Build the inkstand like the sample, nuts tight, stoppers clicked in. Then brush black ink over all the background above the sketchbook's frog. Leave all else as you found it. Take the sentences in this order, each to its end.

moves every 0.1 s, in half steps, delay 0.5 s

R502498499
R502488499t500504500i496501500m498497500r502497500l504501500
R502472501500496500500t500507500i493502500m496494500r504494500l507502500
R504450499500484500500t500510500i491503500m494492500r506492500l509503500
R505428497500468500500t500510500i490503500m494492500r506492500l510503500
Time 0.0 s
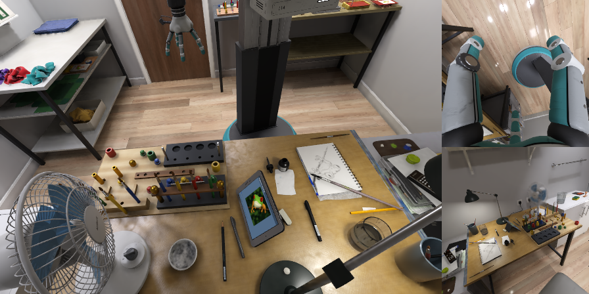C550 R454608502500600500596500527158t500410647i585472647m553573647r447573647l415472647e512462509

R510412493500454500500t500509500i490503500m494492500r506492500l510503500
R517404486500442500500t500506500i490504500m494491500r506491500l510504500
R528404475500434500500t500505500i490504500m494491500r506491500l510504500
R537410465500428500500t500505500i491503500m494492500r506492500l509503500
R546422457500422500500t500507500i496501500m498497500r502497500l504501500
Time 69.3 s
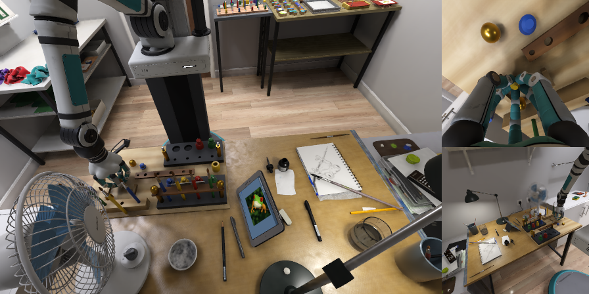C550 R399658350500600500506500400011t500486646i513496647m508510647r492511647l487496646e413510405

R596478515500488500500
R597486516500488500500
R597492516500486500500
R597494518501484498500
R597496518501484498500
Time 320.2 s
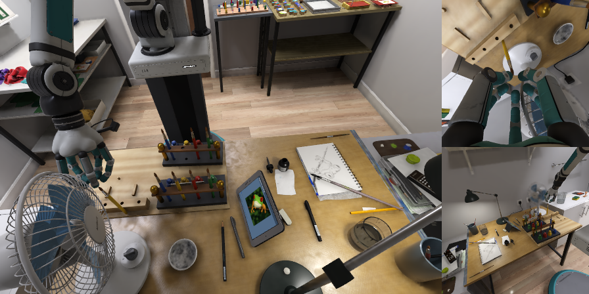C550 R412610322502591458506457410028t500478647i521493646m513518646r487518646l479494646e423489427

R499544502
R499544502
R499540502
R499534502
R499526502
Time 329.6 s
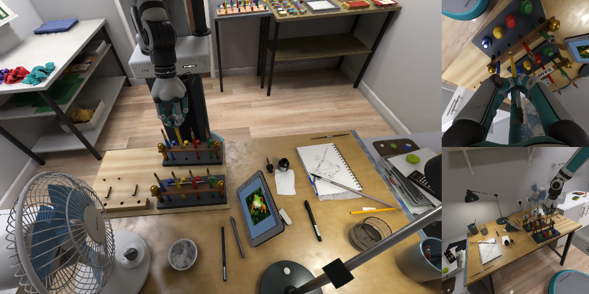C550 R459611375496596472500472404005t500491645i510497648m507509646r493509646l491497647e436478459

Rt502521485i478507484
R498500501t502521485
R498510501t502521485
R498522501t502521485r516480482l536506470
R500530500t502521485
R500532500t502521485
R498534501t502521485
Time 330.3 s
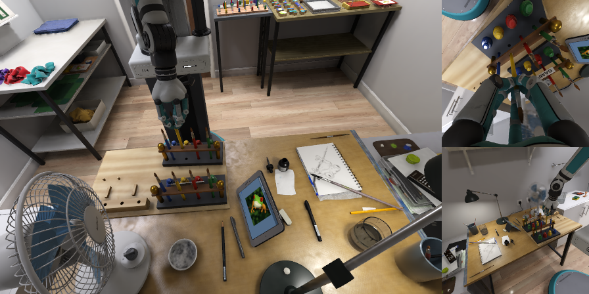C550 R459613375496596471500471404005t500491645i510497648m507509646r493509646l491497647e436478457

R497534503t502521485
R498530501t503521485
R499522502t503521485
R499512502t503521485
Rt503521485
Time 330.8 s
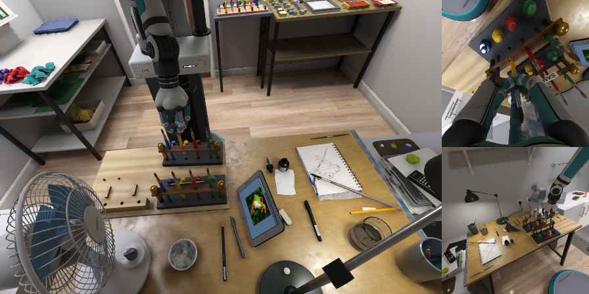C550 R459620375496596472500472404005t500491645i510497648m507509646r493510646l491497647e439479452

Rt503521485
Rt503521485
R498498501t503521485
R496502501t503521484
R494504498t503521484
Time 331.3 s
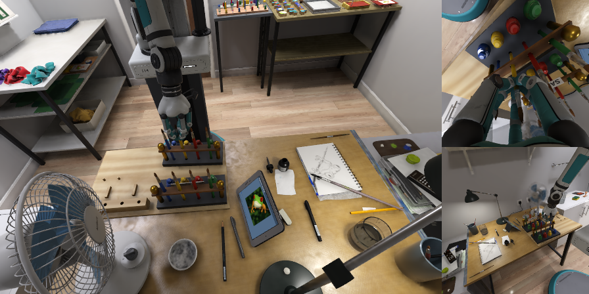C550 R459627375496596472500472404005t500491645i510497648m507509646r493509646l491497647e441481445

R496506499t503521484l536505469
R498508501t503521484
R497508503t503521484
R498508501t500518488
R498506501i478507485l537505469
R498506501
R498508501
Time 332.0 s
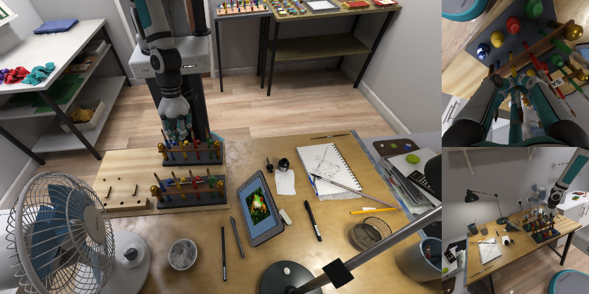C550 R459628374496596472500472404005t500492645i510497648m507509646r493510646l491497647e441482444

R498508501
hold
R498498501
hold
hold
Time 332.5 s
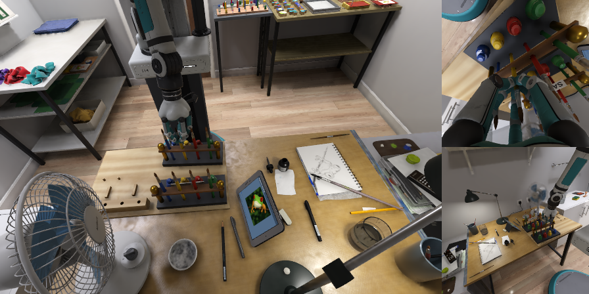C550 R459630374496596472500472404005t500491646i510497648m507509646r494509646l492497647e442483441

hold
hold
hold
Rt500515490i482506488m485484485r513483486l531506476
R497500503t500506497i493502496m494493496r505493496l513502493
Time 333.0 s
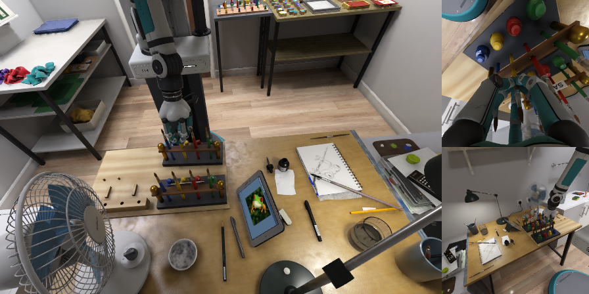C550 R459631374496596471500471404005t500491646i510497648m507509646r494509646l492497647e443483441

Rt500499500i501500500m500500501r500501500l500499500
Rm500501500
R498500501t500500499r500500499l500500499
Rt500500499i500500499m500500499r500500499l500500499
Rt500498499i502499499m501502499r499502499l499499499
Rt500494500i506498499m503505499r496505500l494498499
Rt500490501i509497499m506510499r493509500l490497499
Rt500492501m504507500r495506500
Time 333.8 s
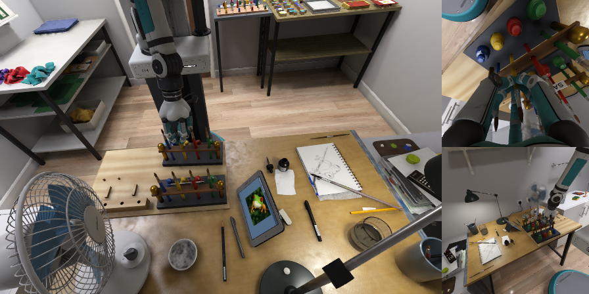C550 R459631375496596471500471404009t500489646i512496649m509510647r492511647l489496648e442483441

Ri504498500m502503501r498503501l494498500
Rr500500501l498499500
Rm499499501
hold
hold
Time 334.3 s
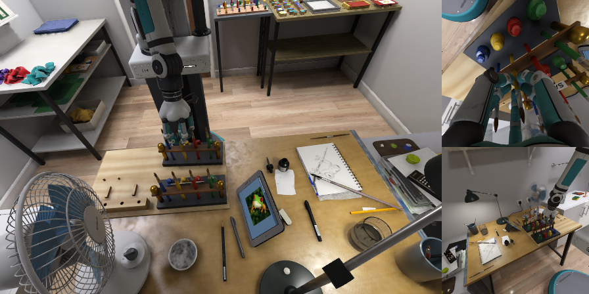C550 R459631374496596472500472404024t500482646i518494647m512516645r488517646l483495647e443483441

Rr500499500
hold
R498496501
R498484501502500501500
R498468501504500501500
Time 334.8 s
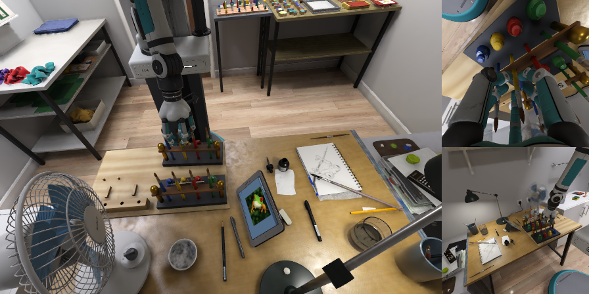C550 R459631374496596472500472404027t500479646i520493647m513518647r487518647l480493647e443483441

R496458499511500499500
R496454499518500497500
R498454499524500496500
R501452498528500498500
R501452498526500495500
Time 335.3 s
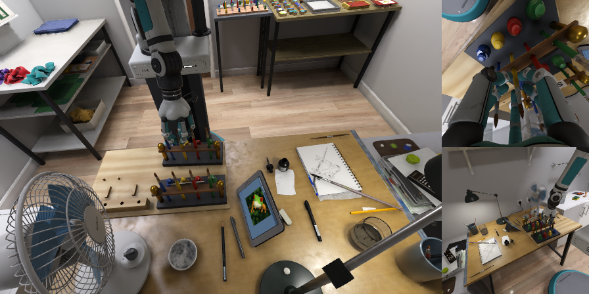C550 R459629374496596472500472404027t500479646i520493647m513517647r487517647l480493647e442483442

R498458499520500495500
R498470501513500498500
R498484501
hold
hold
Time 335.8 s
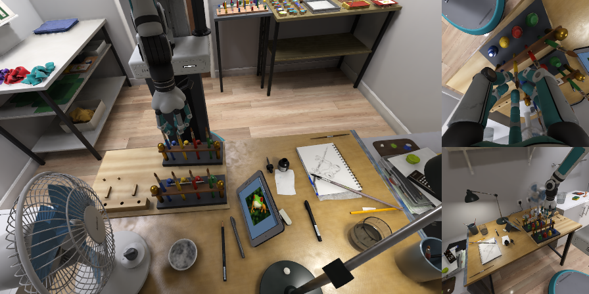C550 R459616374498600492500492400027t500479646i520493647m513517647r487517647l480493647e439480447

hold
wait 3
R497500503
hold
hold
hold
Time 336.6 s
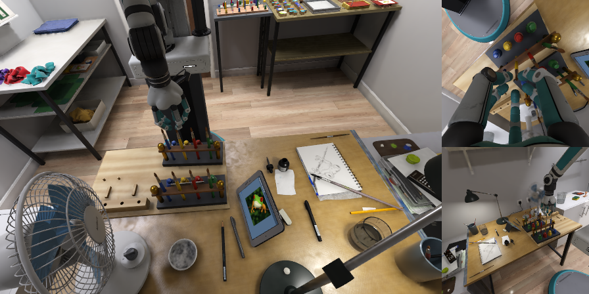C550 R459611374500600500500500400027t500479646i520493647m513517647r487517647l480493647e438480447

Rt500494502i508498502m503505502r497505502l492498503
Rt500475507i525492506m514520506r486520506l475492507
Rt500456506i559481502m528539505r472539505l441481502
Rt500446500i575476488m532544501r470542501l425476487
Rt500455494i568478476m528538494r472538494l433478476
Rt500472493
Rt500488496
Rl493498494
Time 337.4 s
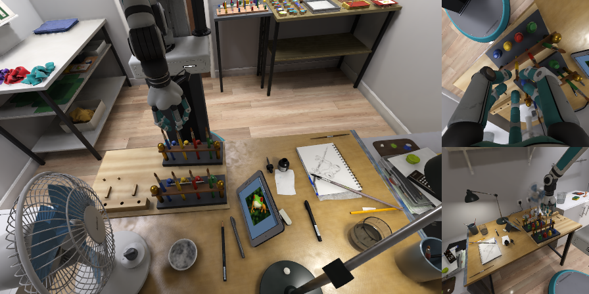C550 R459611375500600500500500400041t500471649i528491650m516523649r483523649l472491650e438480447

Rl497499497
Rt500502500i501500499
R498488501500498500500t500509500m498497500r502497500
R498476501t500512500m496494500r504494500
R485474494500486500500t500511500m494492500r506492500
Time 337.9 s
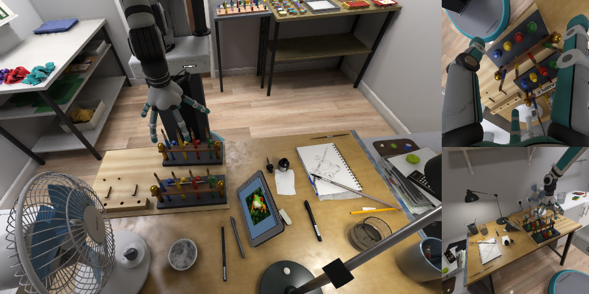C550 R459611375500600500500500400158t500411647i610464631m552571647r448571647l391464632e438480448

R467480484500470500500t500508500m494492500r506492500
R451486475500450500500t500506500m494491500r506492500
R440490468500430500500t500504500m494491500r506492500
R439494466500420500500t500504500m494491500r506492500
R440496468500418500500t500505500m493492500r506492500
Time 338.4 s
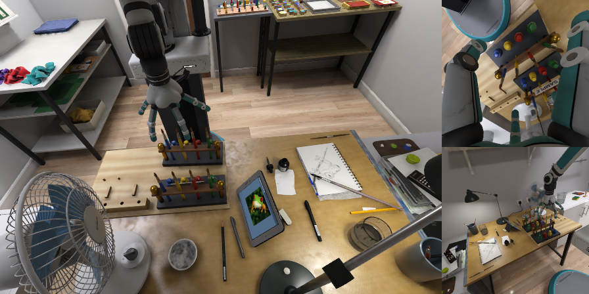C550 R459609375500600500501500400153t500418647i612464630m550569647r449569647l388463629e437480449

R444496471500416500500t500506500m493492500r506491500
R448496472498414499500t500507500m493491500r506491500
R450498473498414501500t500508500m494491500r507491500
R450498473499414502500t500508500m494491500r507491500
R449500475499414502500t500508500m493491500r507491500
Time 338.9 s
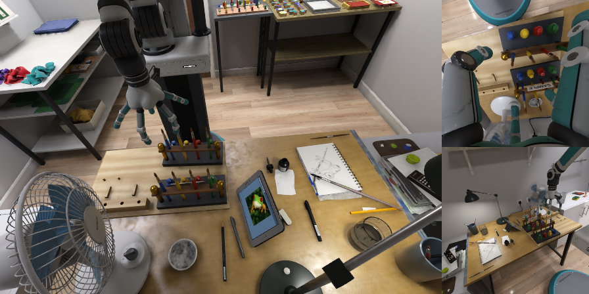C550 R446605367500600500552500414125t500428647i613463629m541556647r459557647l388463629e434480447

R449500475500416500500t500508500m493490497r507491498
R448498472500416500500t500508500m493490493r507490494
R444500469500416500500t500509499m493490489r507490490
R442502469500416500500t500510499m494491489r506491489
R439504468498420499500t500511495m494492492r506492491
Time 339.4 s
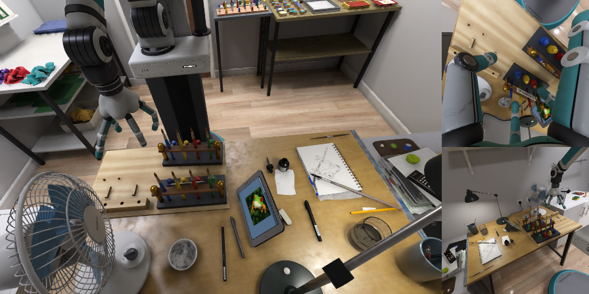C550 R431605359500600500598500479097t500439647i613463629m532543647r468544647l388463629e431482441

R444506471498436501500t500511492m494492496r506492495
R454512478499452502500t500511489m494492499r506492498
R472518488500472500500t500510490m496495499r506492499
R489522495498490499500t500510494m497495500r503496500
R499516502t500509498m497496500r503496500
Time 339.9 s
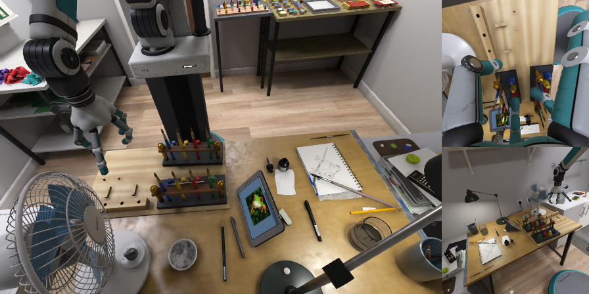C550 R416605350500600501582499557063t500452646i613463629m521528637r479529638l388463629e426486433

R501506504t500507499
Rt500505500
Rt500505500
Rt500501499m499499499r501499499
Rt500504497i497501502m497497497r503496497l501500501
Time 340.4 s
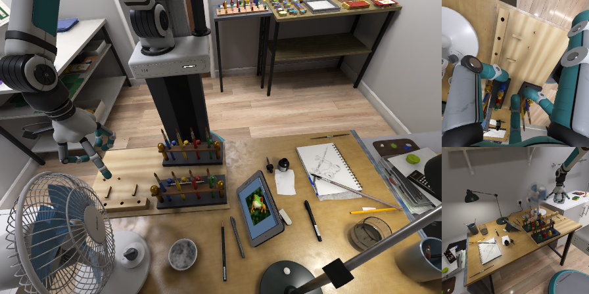C550 R406610344500600500555500584034t500470633i613463629m514519633r487518633l388463629e422489427

Rt500502500i500500499m500500499r501500500l499500500
R502498501t500502499i500499500m499499499r501499499l500500501
Rt500503498i498501502m498497498r502498498l503501503
Rt500501501i501500499m501501501r499501501l501500501
Rt500500502i501500499
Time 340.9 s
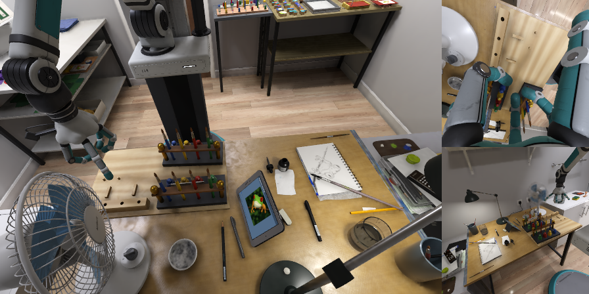C550 R406611345500600500555500584024t500478633i613463629m511515633r488516633l388463629e422490427

hold
hold
B499503500
B499508500
B498513499
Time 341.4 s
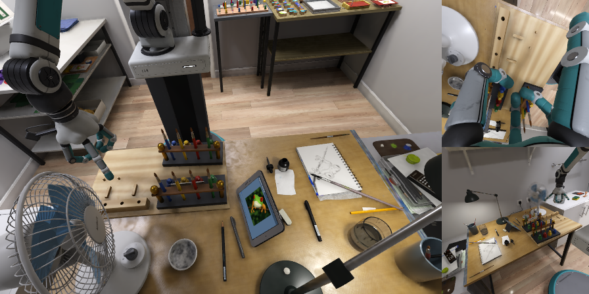C550 R407611344500600500555500584017t500482630i610464631m509513631r491513631l389464631e422490427

B497517499
B496522499
B496526498
B495531498
B494535498
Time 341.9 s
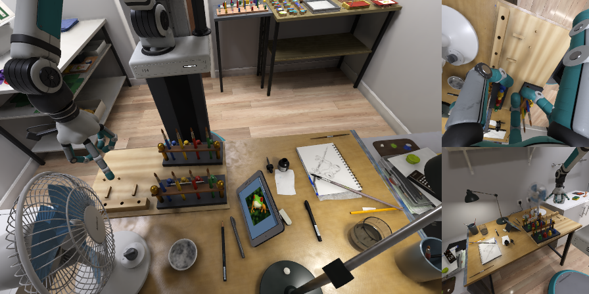C550 R408611345500600500555500584021t500481633i613463629m511515632r489515633l387463629e424490427

B493538498
R501496502 B493542497
B492546497
B492549497
B491552497
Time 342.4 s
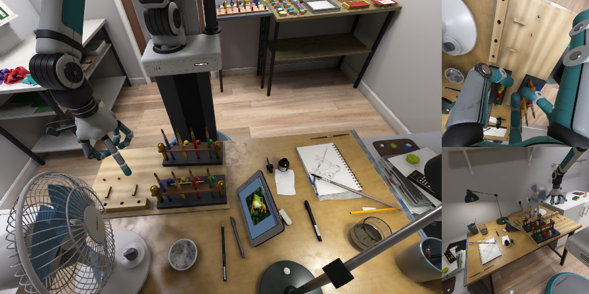C550 R420611348500600500555500583021t500481633i613463629m511515632r489515633l387463629e436490430

B490555497
B490557497
B490559497
B490561496
B490563496
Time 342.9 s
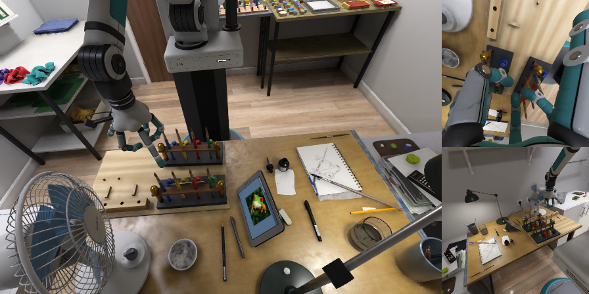C550 R443611354500600500556500583021t500481633i613463629m511515632r489515633l387463629e459489436

B489564496
B489564496
B489565496
B489565496
B489565496
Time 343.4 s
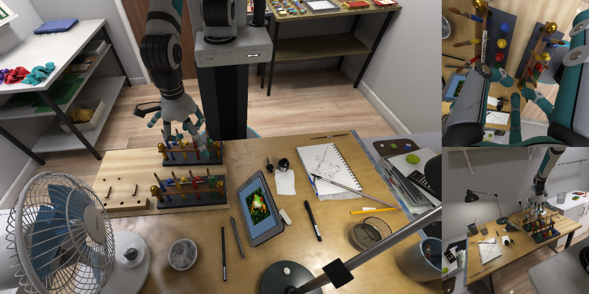C550 R473611361500600500557500582021t500481633i613463629m511515632r489515633l387463629e491489443

B489564497
B489563497
B489562496
B490561496
B490559496
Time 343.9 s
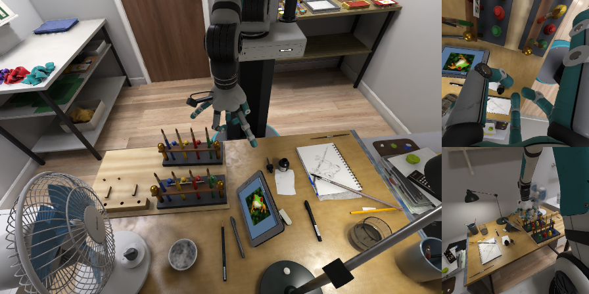C550 R507611368500600500558500581021t500481633i613463629m511515632r489515633l387463629e526489450

B490557497
B491554497
B492551497
B492548497
B492545497
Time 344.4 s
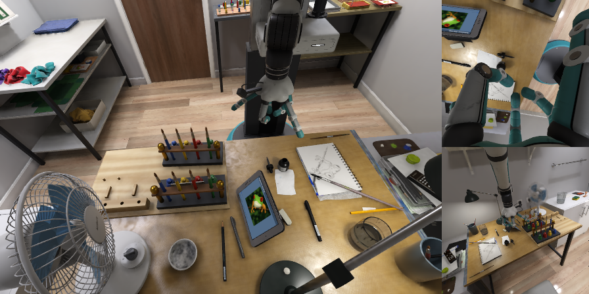C550 R540611375500600500560500580021t500481633i613463629m511515632r489515633l387463629e560489457

B493541498
B493537498
B494533498
B495529498
B496525498
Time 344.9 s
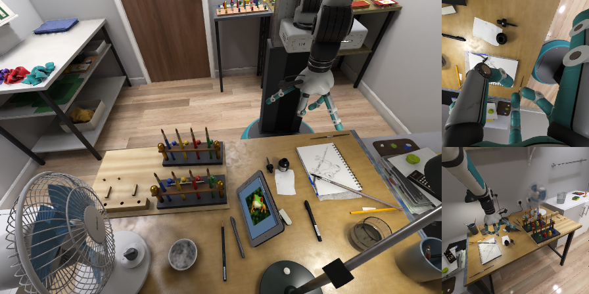C550 R568611381500600500561500580021t500481633i613463629m511515632r489515633l387463629e589490462

B497521499
B497516499
B498511499
B499506500
hold
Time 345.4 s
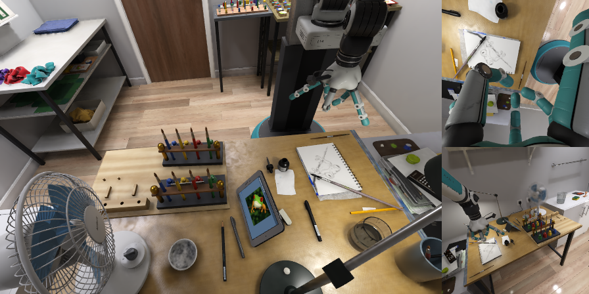C550 R587611384500600500561500579021t500481633i613463629m511515632r489515633l387463629e608490465

hold
hold
hold
R499498489
R497498474
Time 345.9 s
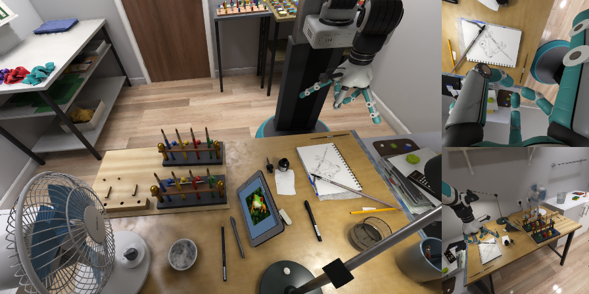C550 R594611386500600500561500579021t500481633i613463629m511515632r489515633l387463629e616490466

R496500455
R494500442
R493500438
R494500440
R496498455
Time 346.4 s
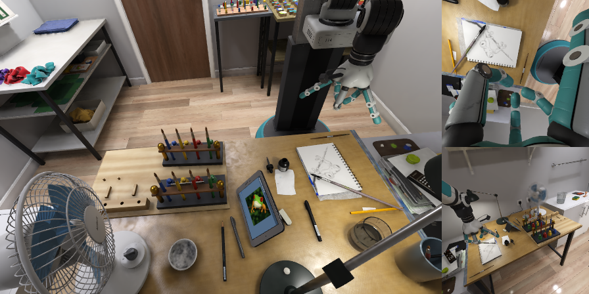C550 R594610384500600500561500579021t500481633i613463629m511515632r489515633l387463629e616490466

R498498472
R499498489
R499498498
R499498502
hold
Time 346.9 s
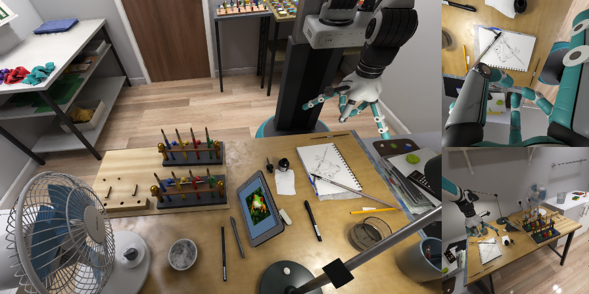C550 R593611369500600500561500579021t500481633i613463629m511515632r489515633l387463629e614498455

R499496502
R499484502
R501474498
R502472480
R505478460500498500500
R507488440500496500500
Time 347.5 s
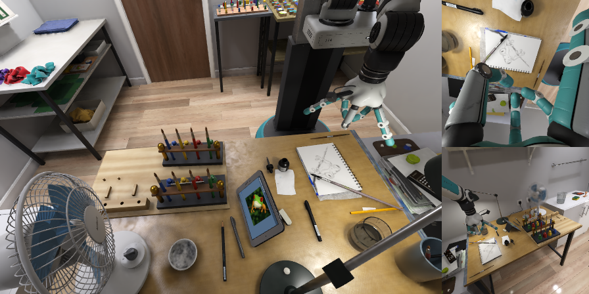C550 R593611365500600500561500579021t500481633i613463629m511515632r489515633l387463629e614500452

R508502427500496500500
R507530431500494500500
R507556446500494500500
R505578462498494499500
R503590476498492499500
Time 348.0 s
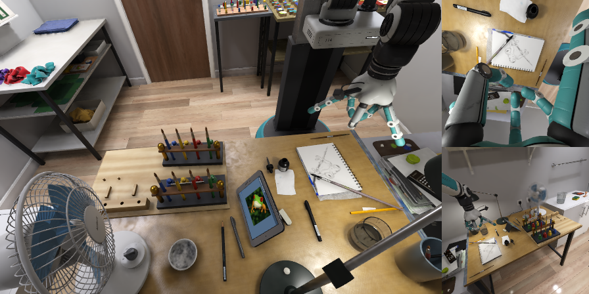C550 R594605358500600500560500580021t500481633i613463629m511515632r489515633l387463629e614502451

R499596487498492499500
R500594492498494501500
R499588496498494501500
R500576500
R499554502500498500500
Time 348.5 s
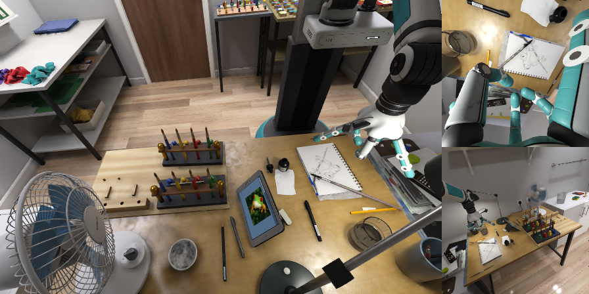C550 R595619342500600501556499583021t500481633i613463629m511515632r489515633l387463629e614519437

R499534502
R499516502
hold
hold
hold
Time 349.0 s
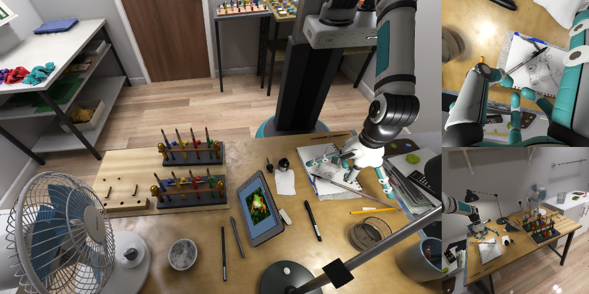C550 R596644340500600500551500586022t500481633i613463629m511515632r489515633l387463629e613533430

hold
R509508498
R519518493
R524526488
R527530487
R524530488498498499500
R517528492
